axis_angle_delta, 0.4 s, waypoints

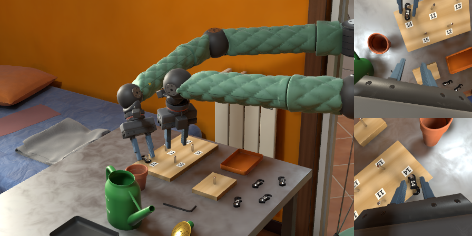R 983 -139 33, -3 57 -82, 100 5 0, 36. L 932 18 144, 0 -17 -99, -100 0 0, 41. Camera 1500 1529 961, -32 -85 -41, -93 37 -3

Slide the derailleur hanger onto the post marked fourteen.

right position: 0.6 -1.3 5.0; rotation: -0.38 -0.75 0.54 0.7
left position: 0.1 0.0 0.0; rotation: -0.41 -0.64 0.66 0.1
